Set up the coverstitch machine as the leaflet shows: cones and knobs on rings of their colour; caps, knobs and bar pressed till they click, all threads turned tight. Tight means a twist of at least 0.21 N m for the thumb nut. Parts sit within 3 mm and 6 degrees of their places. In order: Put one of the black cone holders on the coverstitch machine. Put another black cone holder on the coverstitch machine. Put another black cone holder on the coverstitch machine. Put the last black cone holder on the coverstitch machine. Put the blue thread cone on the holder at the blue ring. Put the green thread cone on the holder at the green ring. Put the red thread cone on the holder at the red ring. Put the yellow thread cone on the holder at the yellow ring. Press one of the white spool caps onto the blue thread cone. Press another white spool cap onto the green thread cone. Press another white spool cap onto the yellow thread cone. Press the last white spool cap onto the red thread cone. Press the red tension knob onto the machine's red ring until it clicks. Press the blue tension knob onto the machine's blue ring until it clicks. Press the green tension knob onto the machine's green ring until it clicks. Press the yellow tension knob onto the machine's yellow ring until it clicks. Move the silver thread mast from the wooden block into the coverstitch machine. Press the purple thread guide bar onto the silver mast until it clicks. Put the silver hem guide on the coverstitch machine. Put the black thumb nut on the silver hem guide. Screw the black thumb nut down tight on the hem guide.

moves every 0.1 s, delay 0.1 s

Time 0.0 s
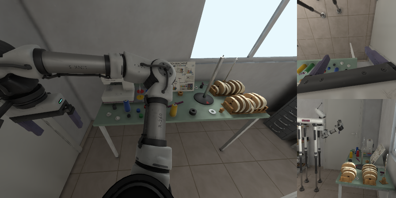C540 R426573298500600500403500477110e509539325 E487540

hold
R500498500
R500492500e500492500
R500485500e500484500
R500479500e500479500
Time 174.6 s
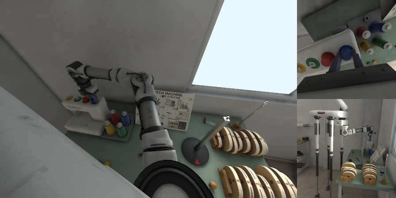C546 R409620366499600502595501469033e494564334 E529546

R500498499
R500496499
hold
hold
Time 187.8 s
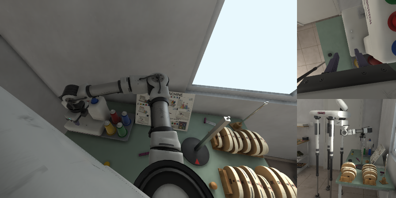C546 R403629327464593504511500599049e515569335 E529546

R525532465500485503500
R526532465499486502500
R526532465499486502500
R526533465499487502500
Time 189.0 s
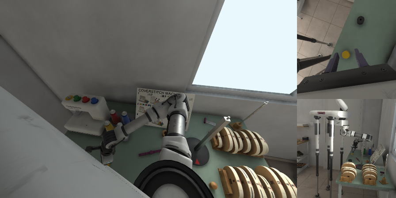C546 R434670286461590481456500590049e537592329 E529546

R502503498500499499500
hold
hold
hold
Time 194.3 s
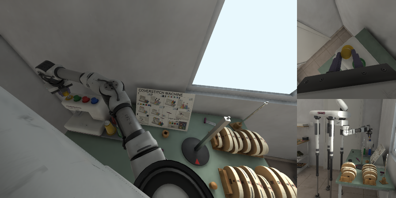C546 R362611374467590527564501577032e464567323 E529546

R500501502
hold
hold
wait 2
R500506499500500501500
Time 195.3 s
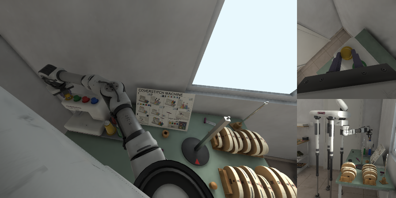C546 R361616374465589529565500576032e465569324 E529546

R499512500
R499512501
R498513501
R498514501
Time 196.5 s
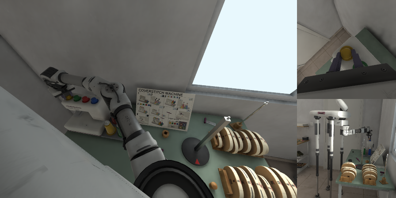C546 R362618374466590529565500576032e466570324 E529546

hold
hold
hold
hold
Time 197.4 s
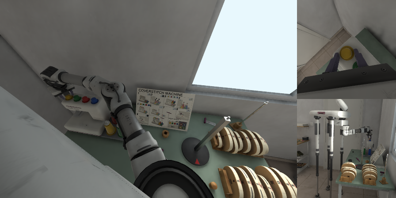C546 R362616374465589529565501576046e466569324 E529546

R520490498
R533493498499500499500
R544493497
R550493496499499499500
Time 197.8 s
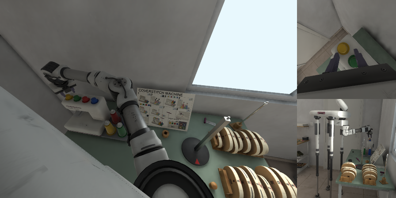C546 R372610373466590528565501576046e481564330 E529546

R552494496499499499500
R553495496498500498500
R553495496
R553495496498500499500
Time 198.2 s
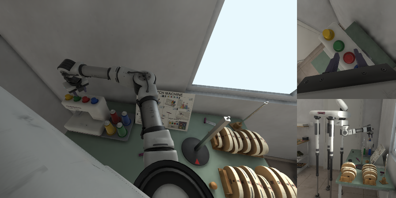C546 R395608371467590527564500577046e504561334 E529546

R553495497498500498500
R553496497
R553496496498500498500
R553496496
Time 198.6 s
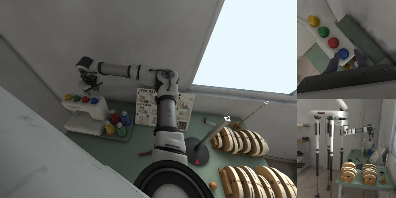C546 R418606370469591526564500576046e526559332 E529546

R553496496498500498500
R553496497
R553495497498500498500
R553496497498500498500
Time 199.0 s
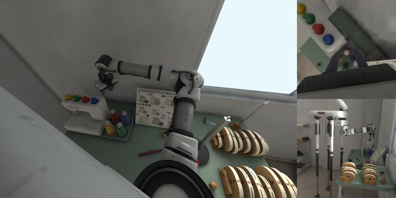C546 R441604368471593524565501576046e546559325 E529546

R553496496498500498478
R553496496498500498500e538504477
R553496497498500498500e536506476
R553497497498500497500
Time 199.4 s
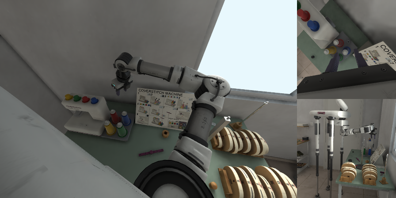C546 R464602366473594522565501576033e563560315 E529546

R553497496498500497500
R553496497498501497500
R552496497498501497500
R551497496497500497500
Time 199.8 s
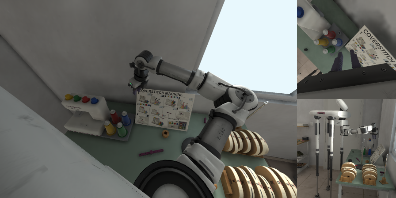C546 R488601365477595519565500576024e577561303 E529546

R548497496497500497500
R539497498497500497500
R527498499498500497500
R514499499
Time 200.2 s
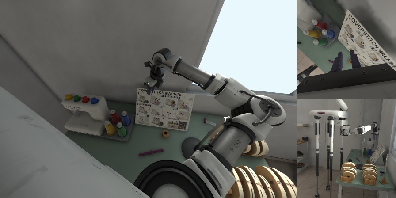C546 R507600363481597515565501576024e583561294 E529546

hold
hold
hold
B500498500
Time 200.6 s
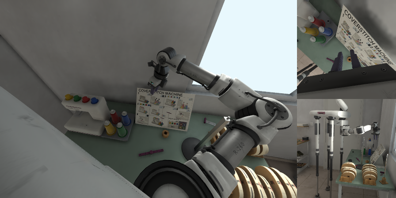C546 R509599363482597515565500576024e584561293 E529546

B502493500
B505486500
B507479500
B509473500
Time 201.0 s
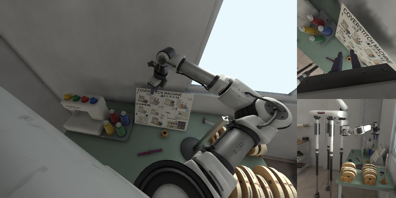C546 R509599363482597515565500576024e585561293 E529546

R501500500 B510468500
B512465500
B513462499
B513461499
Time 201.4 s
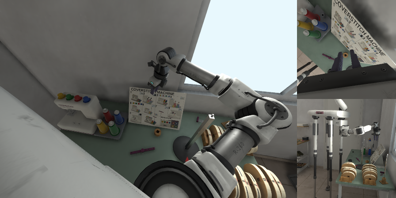C546 R509599363482597515565500576024e586561293 E529546

B512461500
B512462500
B511465500
B510470500
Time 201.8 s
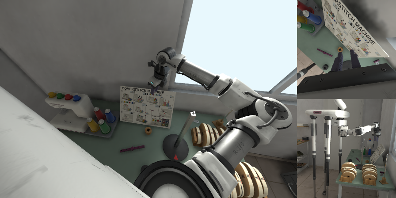C546 R509599363482597515565500576024e585561293 E529546

B508475500
B506481499
R499500500 B504488500
hold
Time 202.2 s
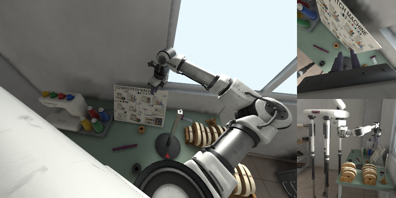C546 R509599363482597515565500576024e584561293 E529546

hold
hold
hold
hold
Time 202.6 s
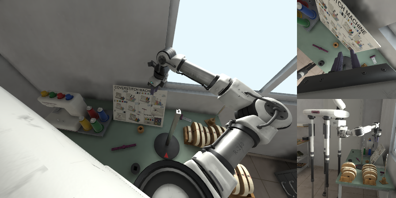C546 R509600363482597515565500576024e584561293 E529546

hold
hold
R514500500
R531500499499499499500
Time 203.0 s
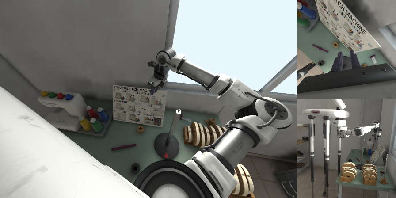C546 R510600363482597515565500576024e584561292 E529546

R544500499499499498500
R551499499499500498500
R556499499498500498500
R557500499498500498500
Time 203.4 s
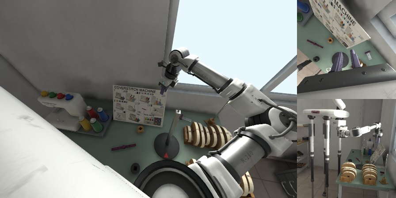C546 R530599362484598513565500576024e590563282 E529546

R556500499498501497500
R556500499498501497500
R556500499498500496500
R557500499497499496500
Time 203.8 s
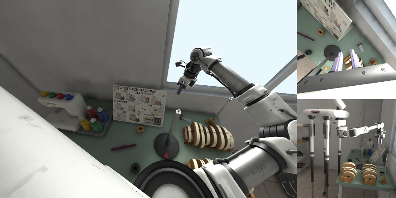C546 R554599362488599510565500576024e593563274 E529546

R557500498496499495500
R557500498495500494500
R557500498496500495500
R556500498498500496500
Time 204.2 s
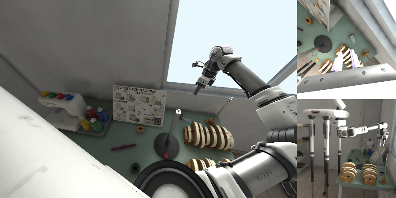C546 R579599361495600504565501576024e594561271 E529546

R556501498499500497500
R556500499499500498500
R556500499499500498500
R555501499499499498500
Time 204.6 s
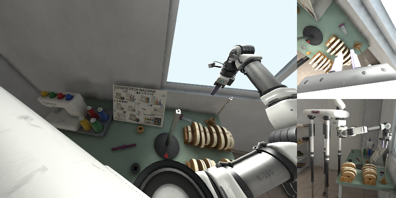C546 R604599360497600502565501576024e593561272 E529546

R553502499499499498500
R548502500499500498500
R536503500
R522503501500500498500
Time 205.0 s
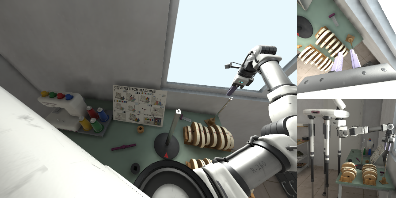C546 R626600359499600500564501577024e591560279 E529546

R510502501
R504500501
hold
hold
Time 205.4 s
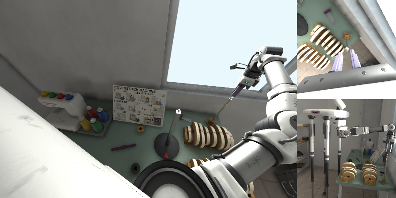C546 R630600359500600500564500577024e590561280 E529546

hold
R500500500
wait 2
R501511499500501500500
R502521498500501501500
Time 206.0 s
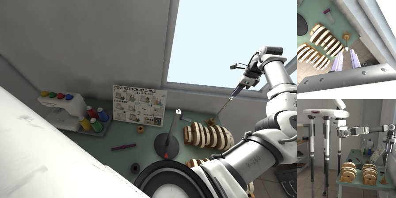C546 R630602359500600500564500576024e591561280 E529546

R502522498
R500517499
R499509500
hold
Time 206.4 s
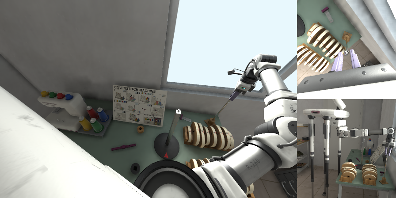C546 R631609358500600500565500576024e592565278 E529546

hold
R500500500500500500476
hold
hold
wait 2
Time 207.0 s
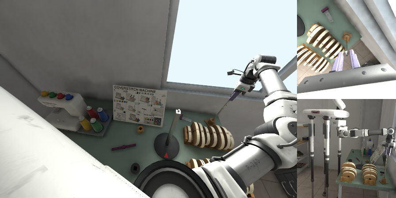C546 R631609358500600500565500576008e592565278 E529546

hold
hold
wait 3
R500487500
R500474500
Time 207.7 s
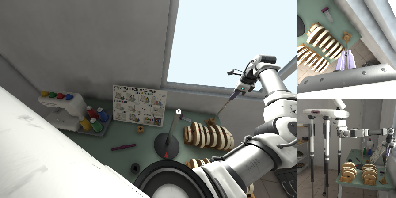C546 R631607358499600500565501576007e592564278 E529546

R500467500
R499468500
R493476500
R483485500500499500500
